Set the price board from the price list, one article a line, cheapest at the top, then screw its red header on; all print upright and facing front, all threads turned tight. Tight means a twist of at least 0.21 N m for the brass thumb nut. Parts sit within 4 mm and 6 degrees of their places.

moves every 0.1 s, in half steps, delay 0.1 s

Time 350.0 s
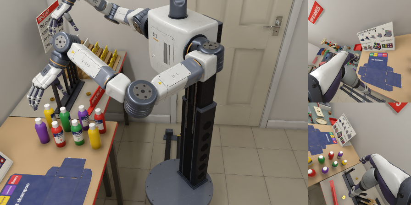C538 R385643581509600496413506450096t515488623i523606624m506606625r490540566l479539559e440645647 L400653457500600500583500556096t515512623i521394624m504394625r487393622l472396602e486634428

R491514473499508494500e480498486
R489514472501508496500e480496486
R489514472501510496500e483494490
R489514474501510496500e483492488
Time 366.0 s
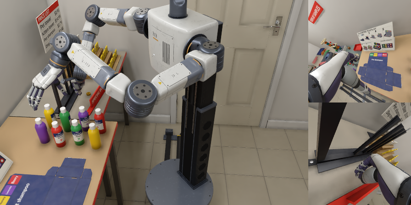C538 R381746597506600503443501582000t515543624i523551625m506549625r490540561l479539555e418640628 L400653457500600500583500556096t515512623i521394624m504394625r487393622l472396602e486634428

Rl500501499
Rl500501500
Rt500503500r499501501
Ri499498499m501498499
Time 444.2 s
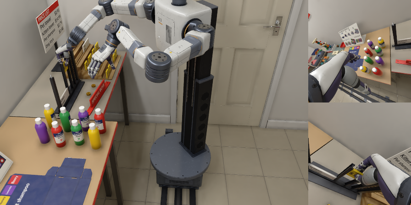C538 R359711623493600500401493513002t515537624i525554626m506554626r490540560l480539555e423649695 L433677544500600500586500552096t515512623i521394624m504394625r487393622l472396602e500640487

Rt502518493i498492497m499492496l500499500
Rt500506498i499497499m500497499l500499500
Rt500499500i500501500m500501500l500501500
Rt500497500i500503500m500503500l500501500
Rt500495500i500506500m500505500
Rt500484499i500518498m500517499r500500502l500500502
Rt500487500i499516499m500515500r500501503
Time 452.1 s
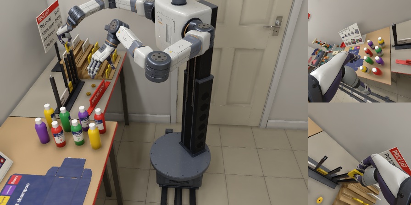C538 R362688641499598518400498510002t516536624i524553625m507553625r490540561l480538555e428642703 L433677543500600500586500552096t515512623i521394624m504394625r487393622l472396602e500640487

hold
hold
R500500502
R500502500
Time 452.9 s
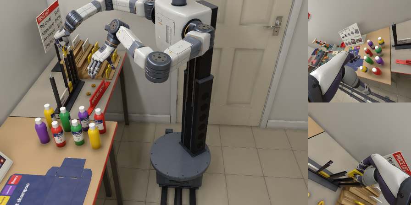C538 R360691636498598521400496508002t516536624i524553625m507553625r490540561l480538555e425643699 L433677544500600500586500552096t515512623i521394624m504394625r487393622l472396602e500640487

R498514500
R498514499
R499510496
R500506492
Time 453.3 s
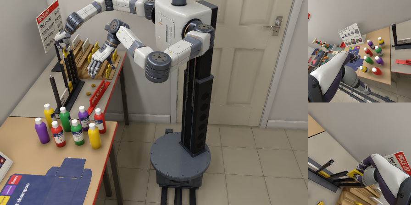C538 R360694636498598521400496508002t516536624i524553625m507553625r490540561l480538555e425644698 L433677544500600500586500552096t515512623i521394624m504394625r487393622l472396602e500640487

R501504496494500501500
R501504506480500503500
R502504516472500503500
R503506520470500503500
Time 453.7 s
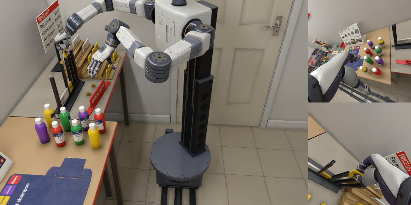C538 R360695636497599517400496508002t515535624i524553625m507553625r490540561l480538555e426644700 L433677544500600500586500552096t515512623i521394624m504394625r487393622l472396602e500640487

R501518514478500503500
R500534508488500501500
R500558502
R500580500
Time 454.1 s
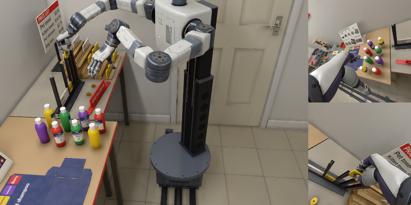C538 R360698638495600501400495508002t516535624i524553625m507553625r490540561l480538555e431645707 L433677544500600500586500552096t515512623i521394624m504394625r487393622l472396602e500640487

R500574500
R500544500
hold
hold
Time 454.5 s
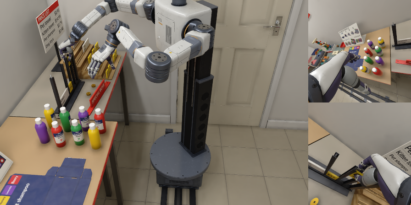C538 R360711638496600501400496508002t516535624i524553625m507553625r490540561l480538555e431648706 L433677544500600500586500552096t515512623i521394624m504394625r487393622l472396602e500640487

hold
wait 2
Rt501511496i499494497m499494497l499500500
Rt500501500i500499500m500499500l500500501
Rt500498500i500502500m500502500l501500500
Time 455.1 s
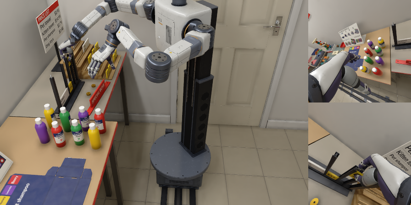C538 R360711638495600501400495508003t515535624i524553625m506553625r490541561l479538555e431648706 L433677544500600500586500552096t515512623i521394624m504394625r487393622l472396602e500640487

Rt500496500i500504500m500504500l501500500
Rt500490499i500513500m500513499r500500501l500500501
Rt500485500i500518500m500518500r500500502l500501503
Rt500491500i500513500m500514500r500500503l500501503
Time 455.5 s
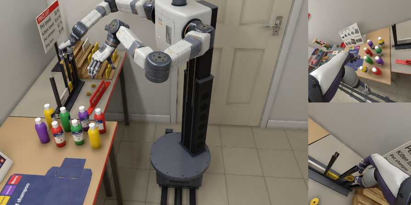C538 R360711638495600501400495508020t515528624i524562625m507562625r491540562l479538556e431648706 L433677544500600500586500552096t515512623i521394624m504394625r487393622l472396602e500640487

Rl500501503
Rt500501500m500501500r500500502
Rr500500502
R500482502
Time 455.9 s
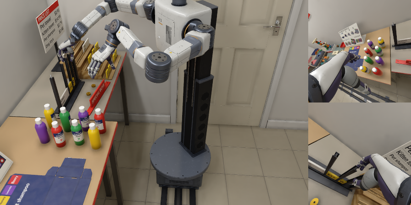C538 R360711638495600501400495508036t515521624i524572625m507572625r491541565l479539559e431648706 L433677544500600500586500552096t515512623i521394624m504394625r487393622l472396602e500640487

R500452502
R512426514
R536422536
R557434562501500498500
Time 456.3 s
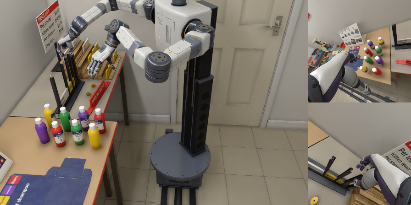C538 R362701640495600501400495508035t515522624i524572625m507572625r491541566l479539559e432646707 L433677544500600500586500552096t515512623i521394624m504394625r487393622l472396602e500640487

R573458579499500496500
R576496582499500496500
R570538575499502496500
R559572564
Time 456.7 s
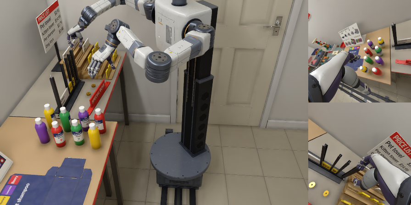C538 R376695655497600501400497509035t515522624i524572625m507572625r491541566l479539559e447641720 L433677544500600500586500552096t515512623i521394624m504394625r487393622l472396602e500640487

R548592552
R543604549499500496500
R543604547
R543606547
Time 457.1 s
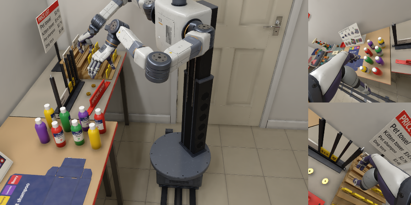C538 R386714665499600500400499509035t515522624i524572625m507572625r491541566l479539559e457638727 L433677544500600500586500552096t515512623i521394624m504394625r487393622l472396602e500640487

R542606545e507504504
R536596536500500498500
R523584525
R511558512
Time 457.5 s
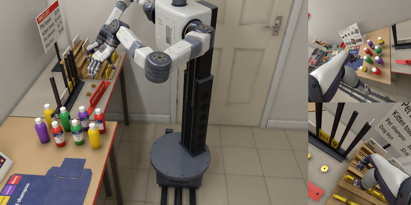C538 R393734674500600500400500509035t515522624i524572625m507572625r491541566l479539559e459638727 L433677544500600500586500552096t515512623i521394624m504394625r487393622l472396602e500640487

R503530503
hold
R500500500
hold
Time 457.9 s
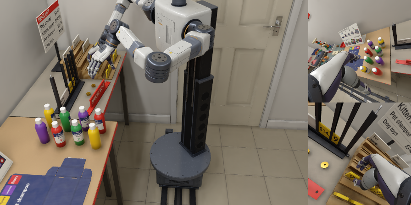C538 R394739674500600500400500509035t515522624i524572625m507572625r491541566l479539559e457640726 L433677544500600500586500552096t515512623i521394624m504394625r487393622l472396602e500640487

R500502500t500504500i500495500m500495500
R500510500
R500522500502502500500i500495500m500495500
R500530500t499503500i500495500m500495500
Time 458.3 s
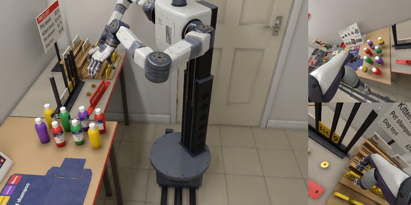C538 R394741675500600500400500510027t516525624i524567625m507568625r491541566l479539559e456640726 L433677544500600500586500552096t515512623i521394624m504394625r487393622l472396602e500640487

R500532500t499503500i500495500m500495500
R500528500t500503500i500495500m500495500
R500522500t500504500i500495500m500495500
Rt500504500i500495500m500495500
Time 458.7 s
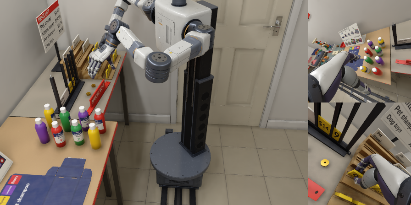C538 R394746675500600501401500510018t515528624i524561626m507562625r491541566l479539559e453642724 L433677544500600500586500552096t515512623i521394624m504394625r487393622l472396602e500640487

Rt500504500i500494500m500495500
Rt500504500i500494500m500495500
Rt500504500i500494500m500495500
Rt500504500i500495500m500495500
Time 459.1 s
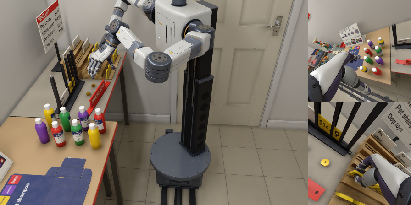C538 R394747674500600501401500510007t515533624i524555626m507555625r491541566l479539559e452643724 L433677544500600500586500552096t515512623i521394624m504394625r487393622l472396602e500640487

Rt500503499i499497499m500498499
Rt501512496i498494497m499495497r499500498l500500498
Rt502521492i497491495m499492495r499500497
Rt503522491i497490495m499491495l501500497
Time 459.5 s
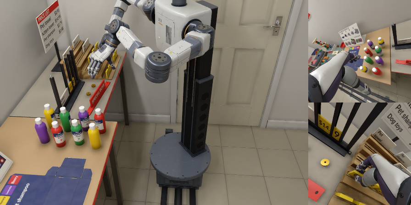C538 R394747675500600501401500510004t515534624i524553626m506553625r490540565l479539558e452643724 L433677544500600500586500552096t515512623i521394624m504394625r487393622l472396602e500640487

Rt503522492i497488495m499490495r500500497
Rr500500497l501501497
Rl501499498
hold
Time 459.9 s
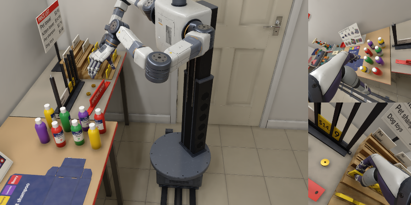C538 R394747675500600501401500510003t515535624i524553626m506553625r490540561l479539555e452643724 L433677544500600500586500552096t515512623i521394624m504394625r487393622l472396602e500640487

hold
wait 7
R500472500
R500440500
R495408495
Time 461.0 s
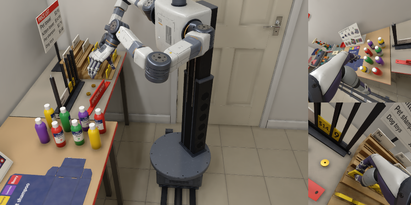C538 R394744675500600501401500510003t515535624i524553625m506553625r490540560l480538555e452642724 L433677544500600500586500552096t515512623i521394624m504394625r487393622l472396602e500640487

R487396489502500500500
R471392476504500501500
R458398465506500500500
R450404459508500500500
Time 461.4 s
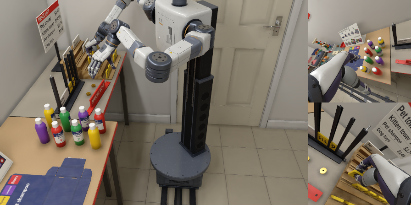C538 R391724672499600503401499510003t515535624i524553625m506553625r490540560l480538555e460637728 L433677544500600500586500552096t515512623i521394624m504394625r487393622l472396602e500640487

R448406455510498500500
R446406456510498500500
R448408455510500500500
R446410456509502502500
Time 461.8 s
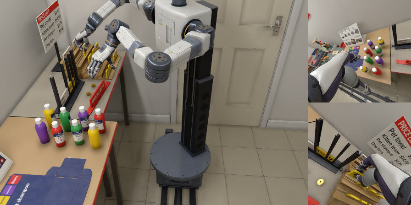C538 R380705663500600509400499510003t515535624i524553625m506553625r490540560l480538555e454640725 L433677544500600500586500552096t515512623i521394624m504394625r487393622l472396602e500640487

R442412451511500501500e431508455
R435426446511500501500
R432446443513500501500
R445486452511500501500
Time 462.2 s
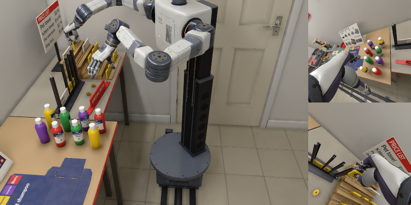C538 R368689654499599516401498510003t515535624i524553625m506553625r490540560l480538554e441642716 L433676544500600500586500552096t515512623i521394624m504394625r487393622l472396602e500640487

R460512465e456500457
R480520484504500501500
hold
hold
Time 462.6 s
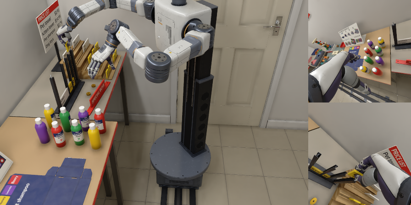C538 R361690648499598521401497510003t515535624i524553625m506553625r490540560l480538554e431643707 L433677544500600500586500552096t515512623i521394624m504394625r487393622l472396602e500640487

hold
hold
R498506499501502498500
R498512499503504495500
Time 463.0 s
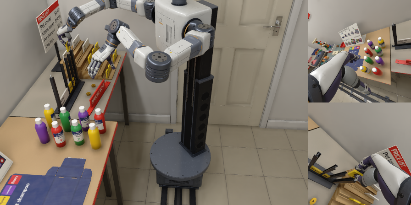C538 R361690648499598521401497510003t515535624i524553625m506553625r490540560l480538554e431643707 L433677544500600500586500552096t515512623i521394624m504394625r487393622l472396602e500640487

R498516500503504495500
R500516502
R500514502
R500512500
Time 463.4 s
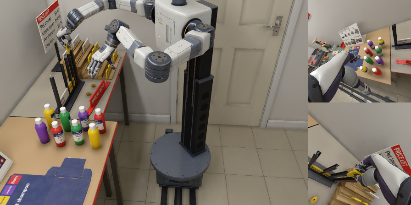C538 R361693648502597522401499512003t515535624i524553625m506553625r490540560l480538554e430644705 L433677544500600500586500552096t515512623i521394624m504394625r487393622l472396602e500640487

R499508496
R498504492498500500500
R500502500488500501500
R500504510476500502500
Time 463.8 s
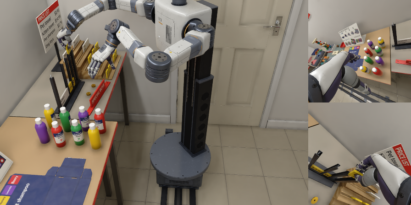C538 R361694647502598521401499512002t515535624i524553625m506553625r490540560l480538554e430644705 L433677544500600500586500552096t515512623i521394624m504394625r487393622l472396602e500640487

R503506520470500503500
R502510518472500503500
R503526512482500502500
R501542504
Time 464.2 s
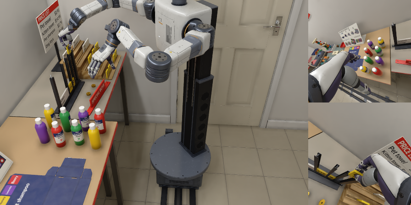C538 R361696650500600503401500512003t515535624i524553625m506553625r490540560l480538554e436643711 L433677544500600500586500552096t515512623i521394624m504394625r487393622l472396602e500640487

R500556500
R498558500
R500540500
R500516500
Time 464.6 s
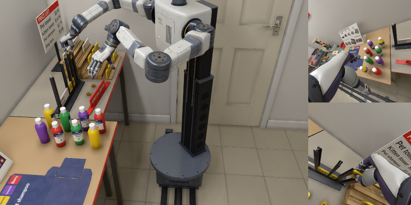C538 R361707650500600502401500512003t515535624i524553625m506553625r490540560l480538554e437645712 L433677544500600500586500552096t515512623i521394624m504394625r487393622l472396602e500640487

hold
hold
hold
Rt501511497i498494498m500495498l500499500
Rt501500500i500499500m500499500l500500501
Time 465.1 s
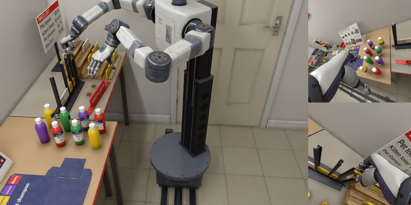C538 R361707650500600502401499512003t515535624i524553625m506553625r490540560l480538554e437645712 L433677544500600500586500552096t515512623i521394624m504394625r487393622l472396602e500640487

Rt500498500i500502500m500502500l500501500
Rt500496500i500504500m500504500l500501500
Rt500491499i500514499m500513499r500500501l500500501
Rt500486500i500518500m500517500r500500502l500500503
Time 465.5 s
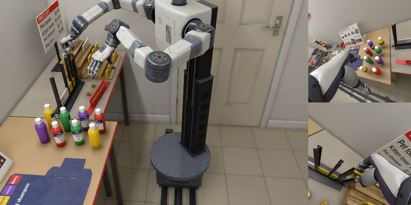C538 R361707650500600502401499512008t515532624i524555626m506556626r490540560l479539555e437645712 L433677544500600500586500552096t515512623i521394624m504394625r487393622l472396602e500640487

Rt500491500i499514500m500513500r500501503
Rt500496500i499506500r500501503l500501503
Rr500500502l501500502
Rr500500502
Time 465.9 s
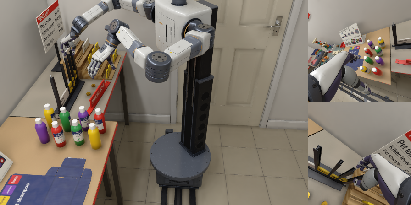C538 R361707650500600502401499512036t515521624i524572626m506572625r490541563l478539558e437645712 L433677544500600500586500552096t515512623i521394624m504394625r487393622l472396602e500640487

R500486500l500500501
R500460500r500499501
R496438509r500499501
R488430528
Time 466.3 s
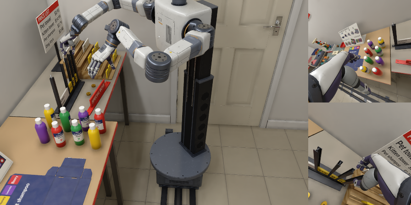C538 R361704650500600502401499512036t515521624i524572625m506572625r490541565l478539559e437645712 L433677544500600500586500552096t515512623i521394624m504394625r487393622l472396602e500640487

R478448553
R466480579
R459510593498498499500
R456532598
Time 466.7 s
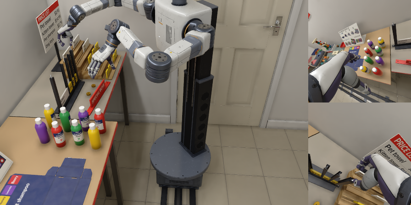C538 R358694659500600502401499512036t515521624i524572625m506572625r490540566l478539560e440643716 L433677544500600500586500552096t515512623i521394624m504394625r487393622l472396602e500640487

R459544593498498500500
R462554586
R463558583
R465558581
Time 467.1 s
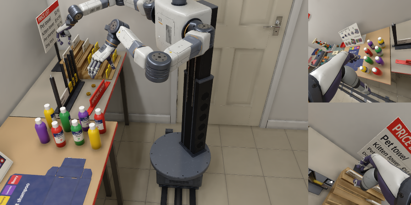C538 R349702677500600501401500510036t515521624i524572625m506572625r490540566l478539560e444642718 L433677544500600500586500552096t515512623i521394624m504394625r487393622l472396602e500640487

R470560569500498500500
R480558544
R491544521
R497522505
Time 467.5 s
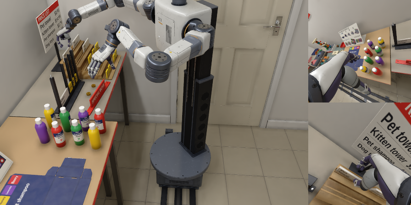C538 R343714691501600500400501510036t515521624i524572625m506572625r490540566l478539560e443644717 L433677544500600500586500552096t515512623i521394624m504394625r487393622l472396602e500640487

hold
R502500500
hold
R500502502t500504501i500495500m500495500
